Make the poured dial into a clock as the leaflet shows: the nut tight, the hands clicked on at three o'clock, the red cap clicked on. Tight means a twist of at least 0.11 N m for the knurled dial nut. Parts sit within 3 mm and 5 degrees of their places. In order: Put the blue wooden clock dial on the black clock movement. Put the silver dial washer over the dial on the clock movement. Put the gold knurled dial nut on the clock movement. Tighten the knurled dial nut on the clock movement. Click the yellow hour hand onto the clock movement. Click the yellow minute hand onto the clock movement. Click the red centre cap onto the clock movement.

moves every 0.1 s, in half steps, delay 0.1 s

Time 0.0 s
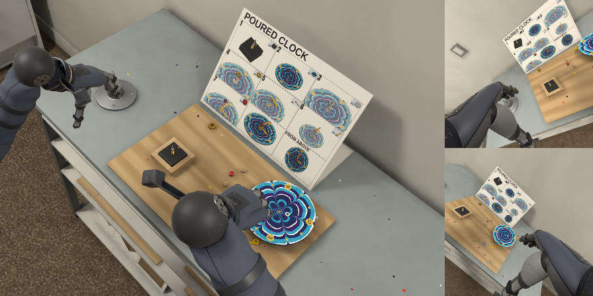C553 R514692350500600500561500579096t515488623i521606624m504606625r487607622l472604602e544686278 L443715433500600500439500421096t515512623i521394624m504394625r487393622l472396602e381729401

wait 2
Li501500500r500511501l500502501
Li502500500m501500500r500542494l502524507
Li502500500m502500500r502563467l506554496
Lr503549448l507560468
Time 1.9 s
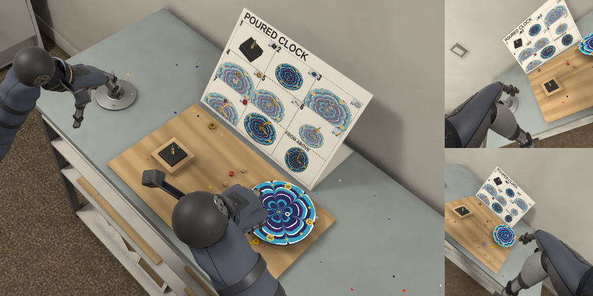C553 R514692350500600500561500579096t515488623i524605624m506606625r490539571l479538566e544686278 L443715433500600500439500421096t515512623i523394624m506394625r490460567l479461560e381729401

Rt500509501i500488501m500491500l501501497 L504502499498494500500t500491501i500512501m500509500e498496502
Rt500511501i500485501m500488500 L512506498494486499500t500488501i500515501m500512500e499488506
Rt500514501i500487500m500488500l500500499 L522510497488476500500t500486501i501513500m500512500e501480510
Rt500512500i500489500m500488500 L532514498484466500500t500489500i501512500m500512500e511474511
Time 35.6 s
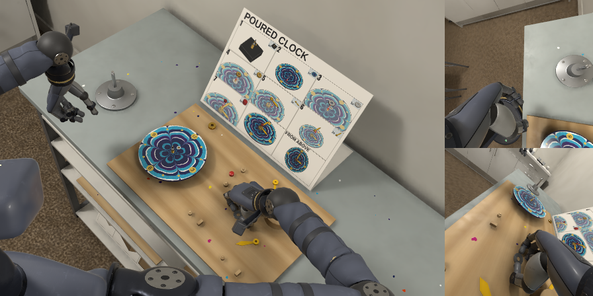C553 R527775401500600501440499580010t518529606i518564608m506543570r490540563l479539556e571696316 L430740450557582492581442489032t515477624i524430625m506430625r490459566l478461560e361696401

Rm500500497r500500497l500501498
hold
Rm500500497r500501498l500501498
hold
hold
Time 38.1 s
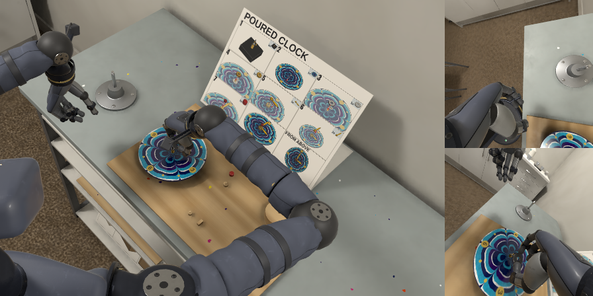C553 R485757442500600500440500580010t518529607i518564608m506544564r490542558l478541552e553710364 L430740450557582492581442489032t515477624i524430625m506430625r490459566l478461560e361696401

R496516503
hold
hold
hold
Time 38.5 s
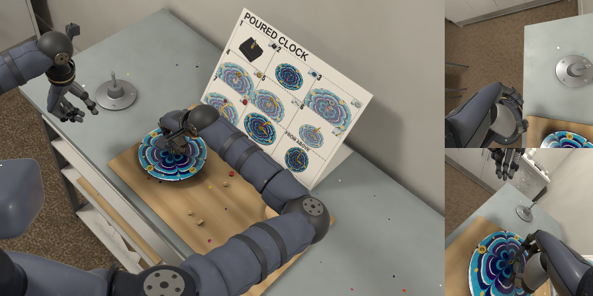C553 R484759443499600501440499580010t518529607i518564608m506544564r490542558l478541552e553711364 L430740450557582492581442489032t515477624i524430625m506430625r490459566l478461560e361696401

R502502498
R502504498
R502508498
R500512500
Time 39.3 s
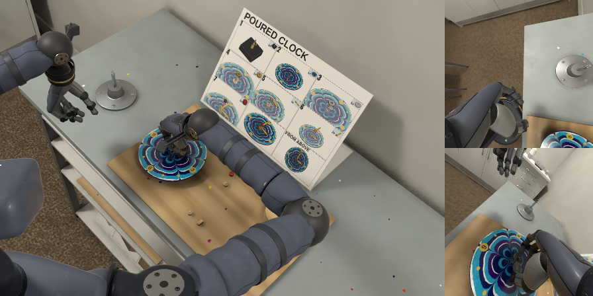C553 R484763442500600501440499580010t518529607i518564608m506544564r490542558l478541552e553712364 L430740450557582492581442489032t515477624i524430625m506430625r490459566l478461560e361696401

R500514500
R500516500
R500514500
R500512500
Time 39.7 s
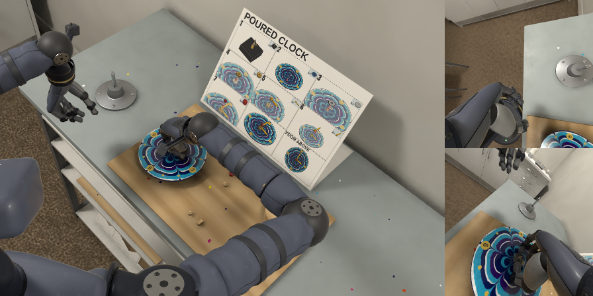C553 R484766443499600501440499580010t518529607i518564608m506544564r490542558l478541552e552713364 L430740450557582492581442489032t515477624i524430625m506430625r490459566l478461560e361696401

R500508500
hold
hold
Rt499501499i500496498
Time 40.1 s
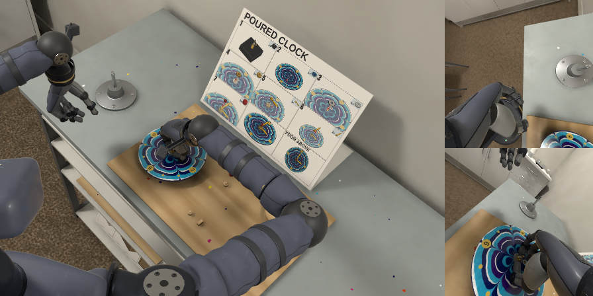C553 R484768443500600501440499580010t518529607i518564608m506544564r490542558l478541552e552713364 L430740450557582492581442489032t515477624i524430625m506430625r490459566l478461560e361696401

Rt500501500i500499500
Rt500499500i500501500
Rt500498500i500502500
Rt500496500i500504500
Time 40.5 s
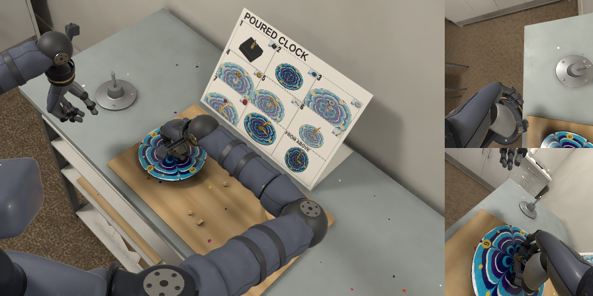C553 R484768443500600501440499580010t518529607i518564608m506544564r490542558l478541552e552713364 L430740450557582492581442489032t515477624i524430625m506430625r490459566l478461560e361696401

Rt500496500i500505500
hold
Ri500503500
hold
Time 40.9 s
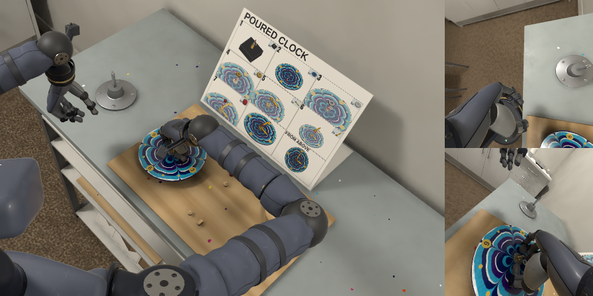C553 R484768443500600501440499580017t518524607i518568608m506544564r490542558l478541552e552713364 L430740450557582492581442489032t515477624i524430625m506430625r490459566l478461560e361696401

Ri499500500
R500498498i500499500
R500488498
R500476500i500501500m500499502r500500502l500500502
R500464500t499501500i499501500m500499506r500499504l500499504
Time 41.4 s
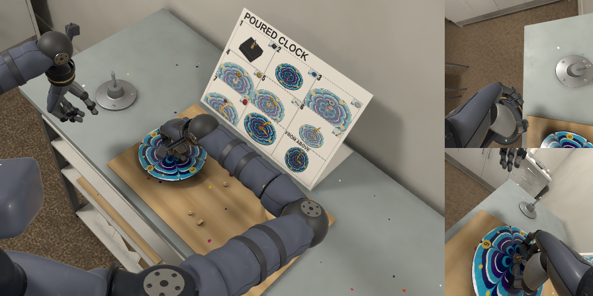C553 R484766442499600501440499580018t518524607i518569608m506544564r490542558l478541552e552713363 L430740450557582492581442489032t515477624i524430625m506430625r490459566l478461560e361696401

R500458500i499500500m500500506
R500458500m500500506r500500504l501498503
R500466500m500500504r500501503l501499503
R500480500m500500503r500500502l501499503
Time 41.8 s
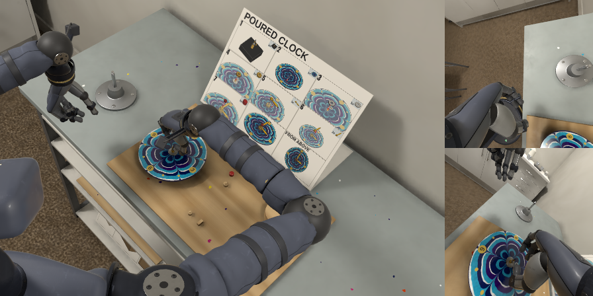C553 R484758442499600501440499580017t517525607i517569608m506544572r490541563l478540557e553710364 L430740450557582492581442489032t515477624i524430625m506430625r490459566l478461560e361696401

Rr500500502
hold
Rr500499501l500500501
R500500502t500499500r500499501
R510500511
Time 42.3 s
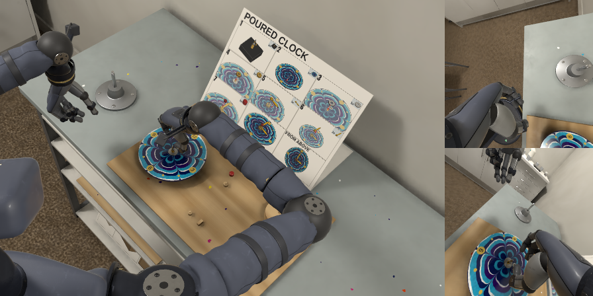C553 R484756443500600501440499580017t517525607i517569608m506544574r490541565l479539559e553709364 L430740450557582492581442489032t515477624i524430625m506430625r490459566l478461560e361696401

R519500522500502502500
R533500538502506502500
R547500552502510500500
R561500567502512500500
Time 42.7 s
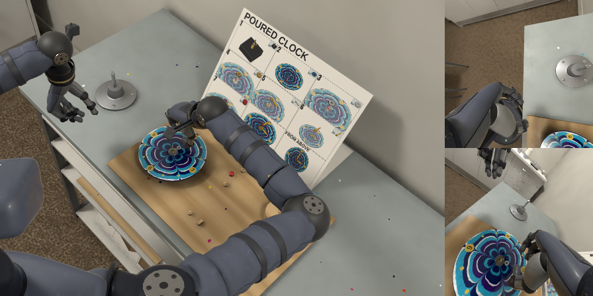C553 R490756449499600501443498582017t517524607i517569608m506544574r490540566l479539560e553709365 L430740450557582492581442489032t515477624i524430625m506430625r490459566l478461560e361696401

R569500578502514502500e483494522
R571504581502514502500
R569508576502514500500
R550524554502510500500
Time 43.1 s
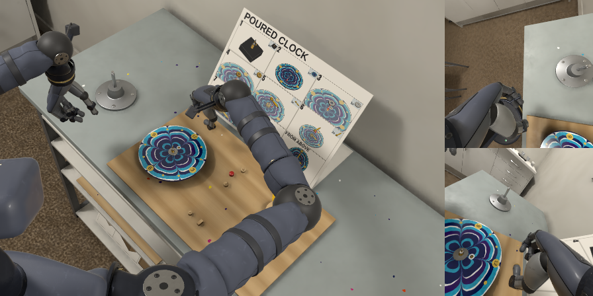C553 R504757465498600502451497587017t517524607i517569608m506544574r490540566l479539560e549709369 L430740450557582492581442489032t515477624i524430625m506430625r490459566l478461560e361696401

R529538533502506500500
R512542515
R505534505
R500522500
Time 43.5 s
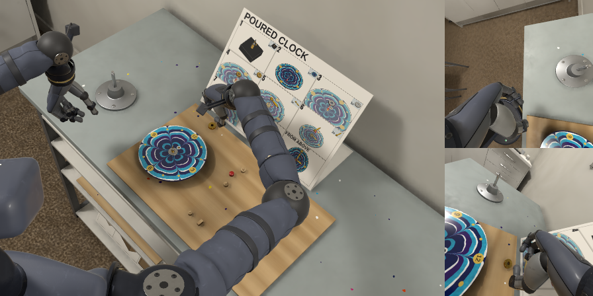C553 R510764471498600503454497589017t517524607i517569608m506544574r490540566l479539560e544712373 L430740450557582492581442489032t515477624i524430625m506430625r490459566l478461560e361696401

hold
hold
hold
R501510496
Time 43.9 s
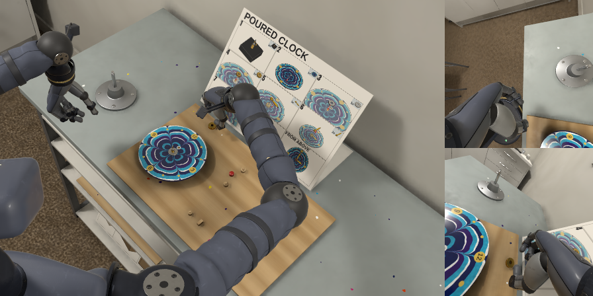C553 R510766472498600503454496589017t517524607i517569608m506544574r490540566l479539560e544713373 L430740450557582492581442489032t515477624i524430625m506430625r490459566l478461560e361696401

R501522494
R501532494
R500532498
R500530498
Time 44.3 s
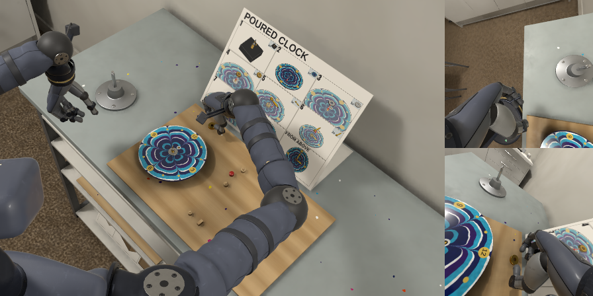C553 R510771470498600503454496589017t517524607i517569608m506544574r490540566l479539560e544715372 L430740450557582492581442489032t515477624i524430625m506430625r490459566l478461560e361696401

R500524498
R500514500
hold
hold
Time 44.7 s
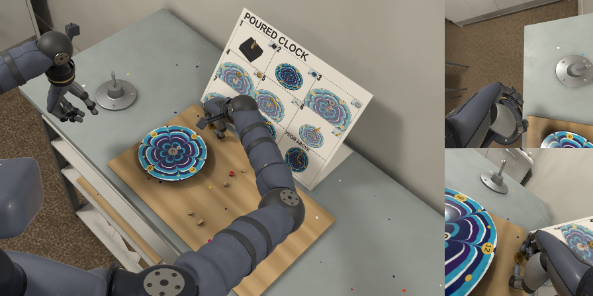C553 R510775470498600503454496589017t517524606i517569608m506544574r490540566l479539560e543717372 L430740450557582492581442489032t515477624i524430625m506430625r490459566l478461560e361696401

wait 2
Rt500504500i500495500
Rt501505500i501495500
Ri501494500
Ri501494500
Rt500502500i500494500
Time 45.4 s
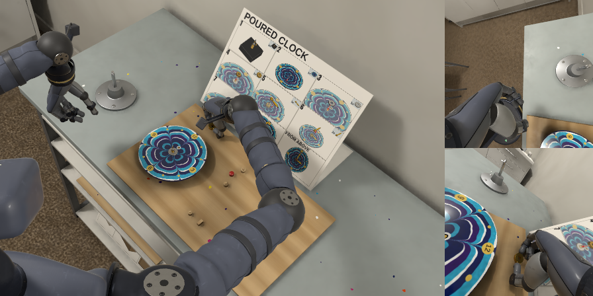C553 R510775470498600503454496589011t517528606i518564608m506544574r490540566l479539560e543717372 L430740450557582492581442489032t515477624i524430625m506430625r490459566l478461560e361696401

Rt500498500i500499499
Rt500501499i501497498m500500499r500500499l500500499
Rt500503498i501496497m500500497r500500497l501500497
hold
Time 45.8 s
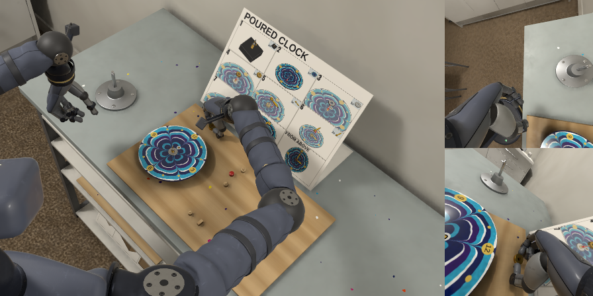C553 R510775471498600503454496589010t517527606i518562608m506544574r490540566l478539560e543717372 L430740450557582492581442489032t515477624i524430625m506430625r490459566l478461560e361696401

Rt500504498i500495498m500500497r500500497l501501497
Rt500504499m500500497r500500497l501500497
Rt500503499m500500497l500500498
Ri501494498m500500497r500500497l500500498
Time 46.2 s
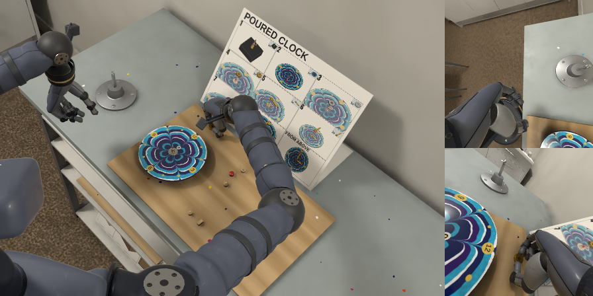C553 R510775470498600503454496589008t518530606i518562608m506544569r490540562l479540556e543717372 L430740450557582492581442489032t515477624i524430625m506430625r490459566l478461560e361696401

hold
Rm500500497r500501497l500501498
R500500500
R500496500m500500497r500501498l500501498
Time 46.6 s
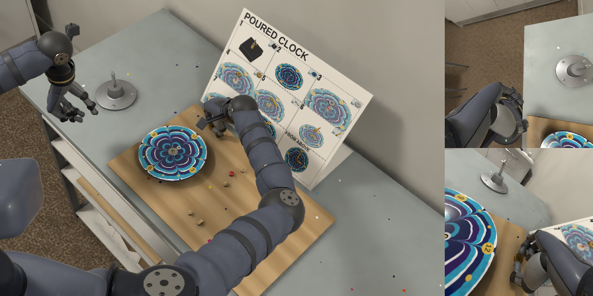C553 R510775470498600503454496589008t518530606i518562608m506544566r490540559l479540553e543717372 L430740450557582492581442489032t515477624i524430625m506430625r490459566l478461560e361696401

R500490500
R500484500
R500480500i501494497m500501499r500501499l500501499
R500468500
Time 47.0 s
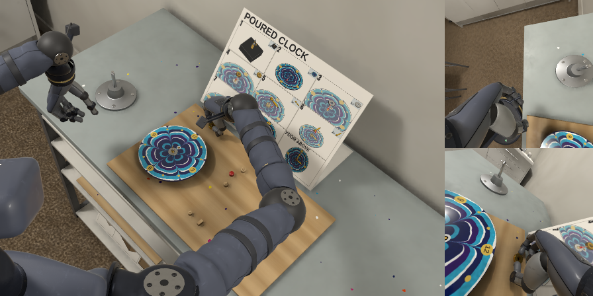C553 R510774470498600503454496589008t518530607i518562609m506544563r490541557l478541551e543717372 L430740450557582492581442489032t515477624i524430625m506430625r490459566l478461560e361696401

R500452500e510474501
R498436498500496500500t499502498r499502499e512466500
R495432493500486500500
R486446486500466500500
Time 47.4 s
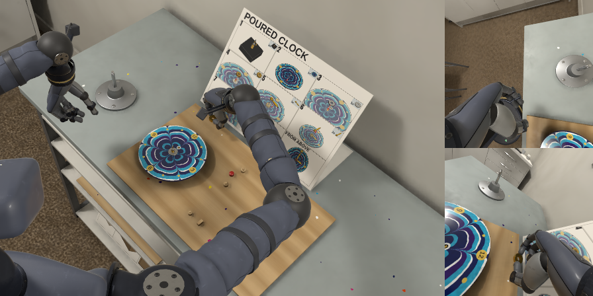C553 R510764470498600503453496588008t518530607i518562608m506545563r490542556l478542551e545712372 L430740450557582492581442489032t515477624i524430625m506430625r490459566l478461560e361696401

R481468478500450500500
R475486475500436500500
R472496473500428500500
R470500472500426500500
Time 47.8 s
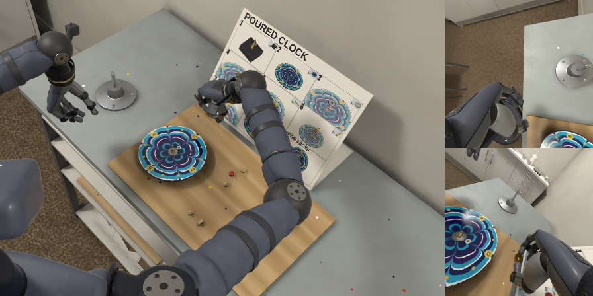C553 R506756466497600503426496568008t518530606i518562608m506545563r490543555l478542551e544710374 L430740450557582492581442489032t515477624i524430625m506430625r490459566l478461560e361696401

R470500470500426500500
R472500469500426498500
R472500469498426498500
R472500469498426500500e439480542
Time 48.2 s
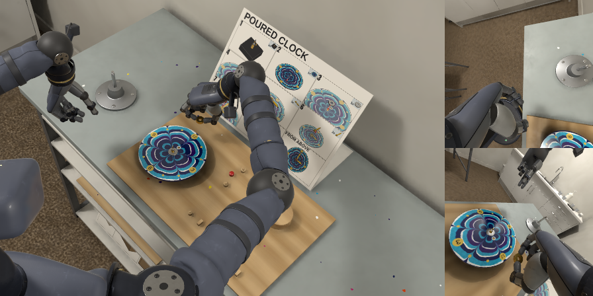C553 R500756460496600501402496519008t518530606i518562608m506545563r490543555l478542551e535711380 L430740450557582492581442489032t515477624i524430625m506430625r490459566l478461560e361696401

R470500472500426500500
R472500471500426498500
R472500469500426498500
R472500469500426498500
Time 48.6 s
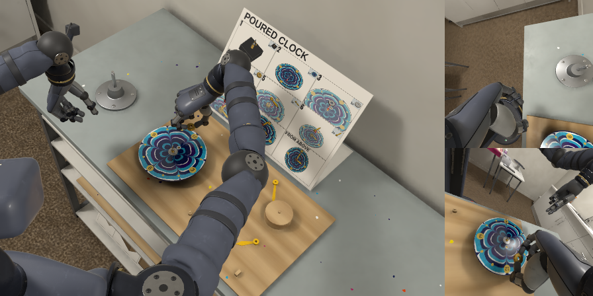C553 R494756453496600499407496465008t518530606i518562608m506545563r490543555l478542551e522707389 L430740450557582492581442489032t515477624i524430625m506430625r490459566l478461560e361696401

R472500469500426498500
R472500471500430498500
R472500473499434496500e461478513
R476502475500440498500e477466511
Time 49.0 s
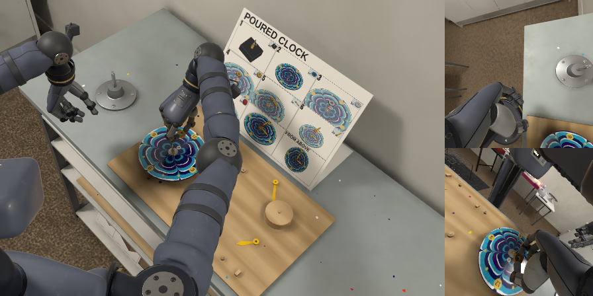C553 R488756447497600498438496421008t518530606i518562608m506545563r490543555l478542551e510705394 L430740450557582492581442489032t515477624i524430625m506430625r490459566l478461560e361696401

R481502476500446498500e485470508 Le496492503
R487510481498462500500e488488504
R493518491498482500500e488502502
R498518498500494500500
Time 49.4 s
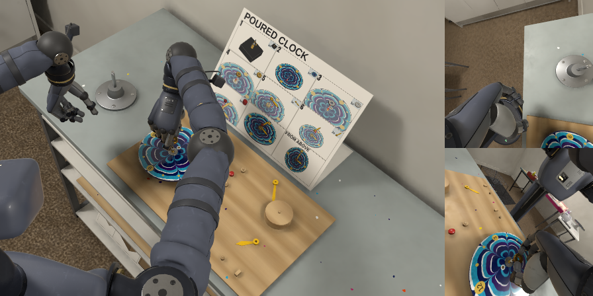C553 R483757442499600497473497404008t518530606i518562608m506545563r490543555l478542551e506700395 L430740450557582492581442489032t515477624i524430625m506430625r490459566l478461560e361695401

hold
hold
hold
R500500498
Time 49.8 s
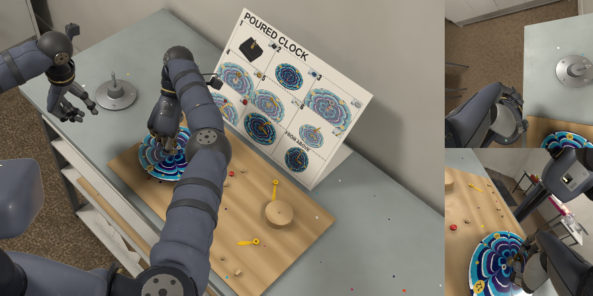C553 R483759442499600497475497403008t518530606i518562608m506545563r490543555l478542551e505701395 L430740450557582492581442489032t515477624i524430625m506430625r490459566l478461560e361695401

R500504498
R500510498
R500512498
R500514500
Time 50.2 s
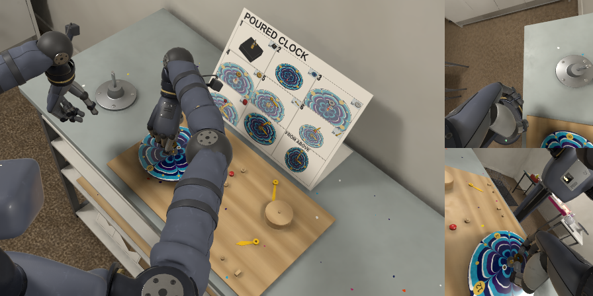C553 R483761442499600497475497403008t518530606i518562608m506545563r490543555l478542551e506701395 L430740450557582492581442489032t515477624i524430625m506430625r490459566l478461560e361695401

R500514500
R500516500
R500514500
R500514500
